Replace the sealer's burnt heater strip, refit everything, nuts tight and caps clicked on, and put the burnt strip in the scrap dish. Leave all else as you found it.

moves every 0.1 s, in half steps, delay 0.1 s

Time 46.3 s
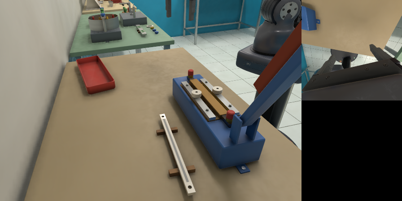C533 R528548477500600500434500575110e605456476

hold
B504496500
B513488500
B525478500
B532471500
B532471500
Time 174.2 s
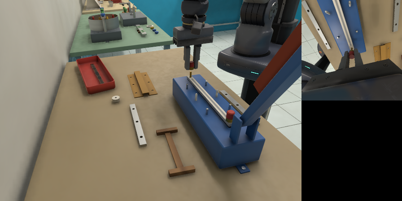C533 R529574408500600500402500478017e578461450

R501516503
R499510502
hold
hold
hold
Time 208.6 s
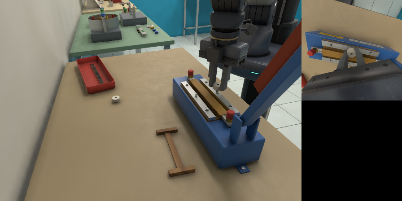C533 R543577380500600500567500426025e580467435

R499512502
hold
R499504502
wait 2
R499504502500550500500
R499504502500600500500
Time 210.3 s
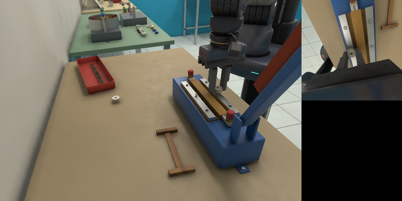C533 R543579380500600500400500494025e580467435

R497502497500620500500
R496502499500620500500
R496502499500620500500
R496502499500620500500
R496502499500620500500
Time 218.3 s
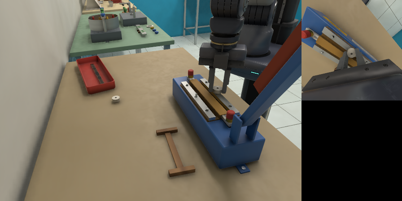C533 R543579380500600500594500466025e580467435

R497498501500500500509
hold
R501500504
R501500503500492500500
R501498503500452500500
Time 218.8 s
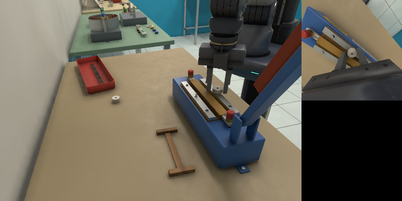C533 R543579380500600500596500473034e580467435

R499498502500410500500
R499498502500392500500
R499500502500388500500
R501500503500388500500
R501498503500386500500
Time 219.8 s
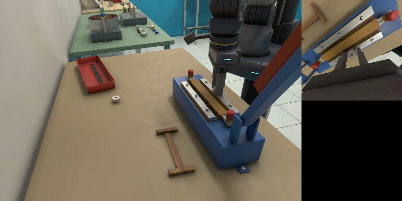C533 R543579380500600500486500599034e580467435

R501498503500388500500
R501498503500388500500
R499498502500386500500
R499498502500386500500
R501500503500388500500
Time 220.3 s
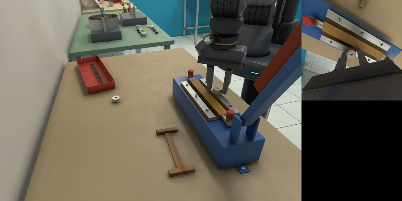C533 R543579380500600500406500535034e580467435

R501500503500386500500
R499498502498388499500
R499498502498386499500
R499498502500386500500
R502498501500388500500
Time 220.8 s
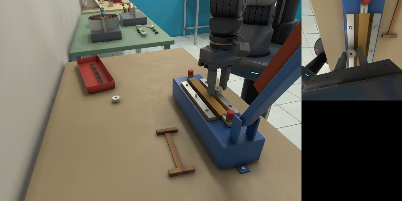C533 R543579380500600500432500427034e579467435

R502500501500394500500
R499500502499436502500
R499498502500476500500
hold
hold
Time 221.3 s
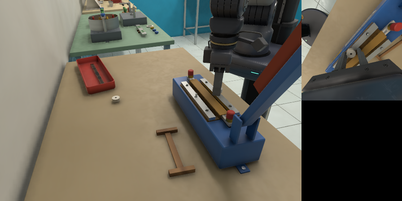C533 R543579379500600501466501406034e580468434

R501500503498502499466
hold
hold
R498498499499500502500
R498498499499508502500
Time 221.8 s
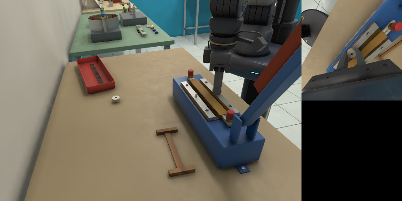C533 R543579380500600500466500406025e580467435

R498498499499548502500
R498498499500590500500
R498498499500610500500
R498498499500612500500
R498498499502614501500
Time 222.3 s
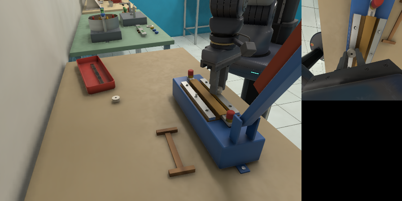C533 R543579380500600500410500456025e580467435

R498498499502616501500
R498498499500616500500
R498498499500616500500
R498498499500614500500
R498498499500614500500
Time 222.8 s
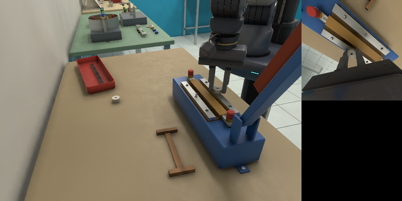C533 R543579380500600500419500558025e580467435

R496498499500614500500
R496498499500616500500
R496498499500616500500
R496498501500616500500
R496498501500614500500
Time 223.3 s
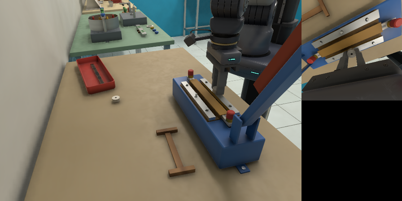C533 R543579380500600500512500599025e580467435

R496498501500614500500
R497498501500614500500
R497498501500614500500
R497498501500614500500
R497498501500614500500
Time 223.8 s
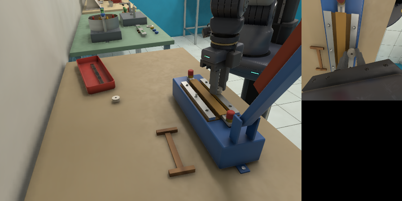C533 R543579380500600500593500537025e580467435

R497498501500614500500
R497498501501608498500
R497498501501568498500
R497498501500524500500
R497498501500506500500
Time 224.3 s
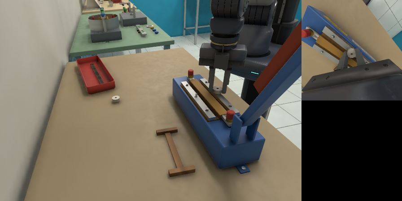C533 R543579380500600500594500467025e580467435

hold
hold
R497498501500500500510
R497498501500500500509
hold
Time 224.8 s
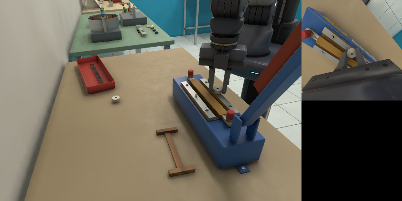C533 R543579380500600500594500466034e580467435

hold
R501500503500492500500
R501500503500452500500
R499498502500410500500
R499498502500392500500
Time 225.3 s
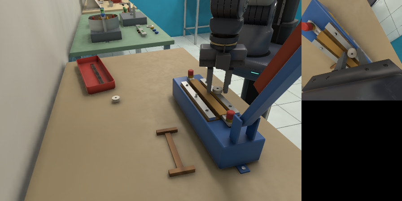C533 R543579380500600500600500500034e580467434

R499498502500388500500
R501500503500386500500
R502498501498386499500
R500498500498386499500
R499498502500386500500
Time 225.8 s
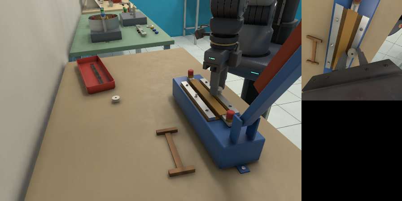C533 R543579380500600500548500588034e580467435

R499500502500386500500
R501500503500388500500
R501498503500388500500
R499498502500388500500
R499498502500386500500
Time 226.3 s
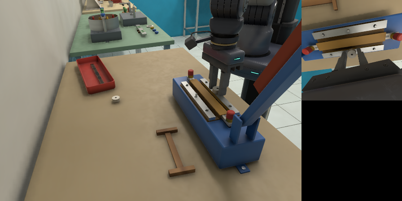C533 R543579380500600500446500584034e580468434

R499498502500386500500
R501498503500388500500
R501500503498388499500
R501500503498388499500
R499498502500386500500
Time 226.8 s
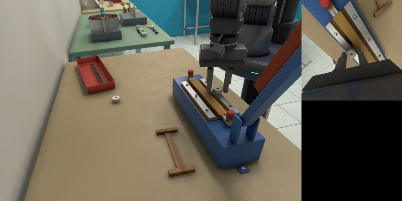C533 R543579380500600500400500494034e579467435

R499498502500384500500
R499498502500388500500
R499498502499388502500
R501498503499394502500
R501500503500434500500
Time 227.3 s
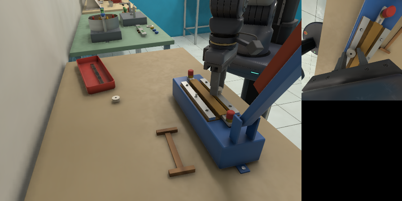C533 R543579380500600500457500410034e580467435

hold
hold
R499498502498500499500
hold
R499498502500500500500
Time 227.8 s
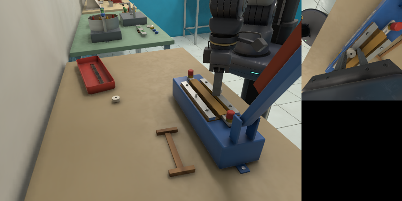C533 R543579380500600500466500406034e579467435

hold
R502498501500500500466
hold
hold
hold
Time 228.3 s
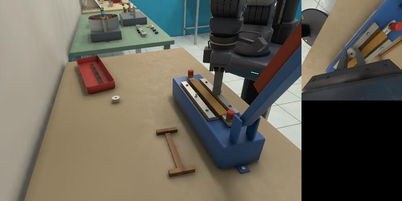C533 R543579380500600500466500406025e580467435

R500500500500508500500
R500500500500546500500
R500500500500588500500
R498500499500608500500
R498500499500610500500
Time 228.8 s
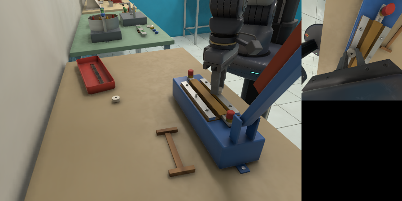C533 R543579380500600500416500445025e580467435

R498500499500612500500
R498500499500612500500
R498500499500612500500
R498500499500610500500
R496500499500610500500
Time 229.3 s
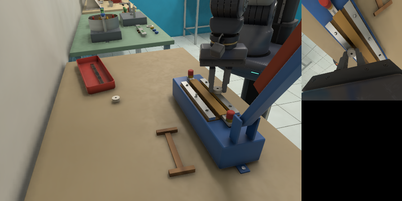C533 R543579380500600500406500535025e580467435

R496500499500612500500
R496500499500612500500
R496500499500610500500
R496500499500610500500
R496500499500612500500
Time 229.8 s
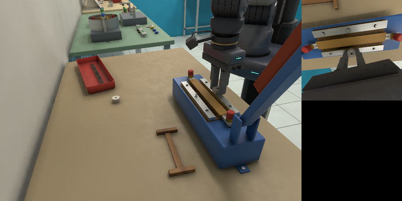C533 R543579380500600500482500598025e580467435

R496500501500612500500
R496500501500610500500
R496500501500612500500
R496500501500612500500
R496500501500610500500
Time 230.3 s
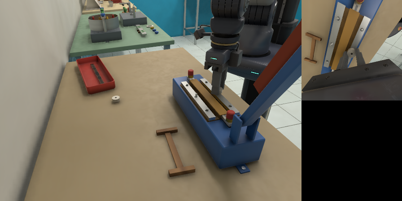C533 R543579380500600500576500565025e580467435

R497500501500612500500
R497500501500614500500
R497500501500606500500
R497500501500566500500
R497500501500528500500
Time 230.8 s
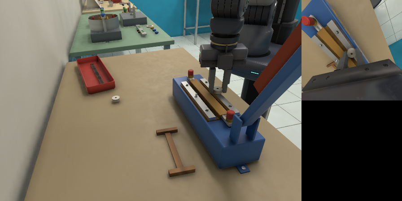C533 R543579380500600500599500484025e580468434

hold
hold
R497500503500506500520
hold
R499500502
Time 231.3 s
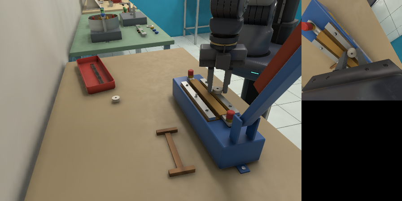C533 R543579380500600500598500479040e579468434

hold
R501494503
R501470503
R492450506500494500500
R441462521500462500500
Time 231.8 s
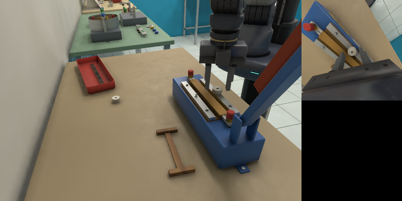C533 R542574380500600500598500481045e581466437

R390488539500430500500
R378498543500424500500
R388500541498430499500
R397500538500434500500
R397498538499434502500
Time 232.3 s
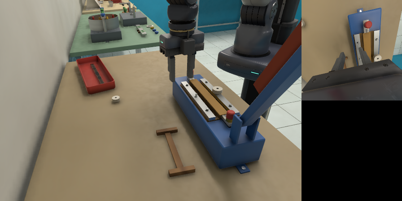C533 R510572392501600500587499549045e567471439

R395498537499434502500
R395500537499436502500
R397500538500436500500
R397500538500436500500
R397506538499436502500
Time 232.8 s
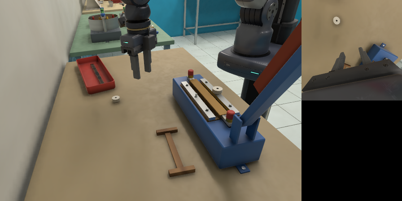C533 R481573402501600500543500590045e550481442

R402518535499434502500
R419546530499434502500
R436572524499436502500
R464578512499444502500
R485572505499452502500
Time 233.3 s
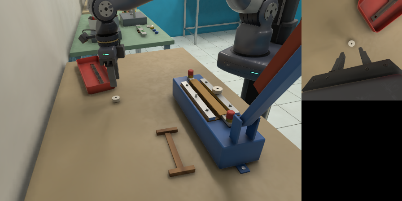C533 R463588408500600500487500599045e536499442

R499542502499470502500
R502514501
hold
hold
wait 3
R502498501
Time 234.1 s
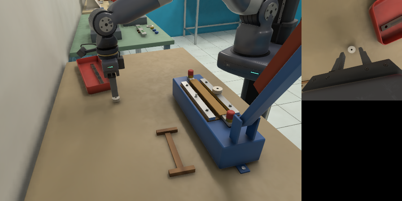C533 R463592408500600500478500598045e534501442

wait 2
R502516501
R502532501
R502538501
R502530501
R502516501
hold
